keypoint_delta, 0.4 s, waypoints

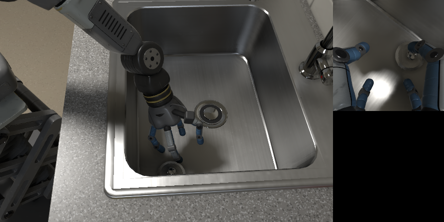R 49 646 317, 37 83 -41, -92 39 -4, 80, tips 0 -46 123, 47 0 123, 0 47 123, -47 0 123. Camera 709, 2 85 53, 100 -3 0

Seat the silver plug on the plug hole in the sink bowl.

R498509498443486418453496501i500500500m500500500r500500500
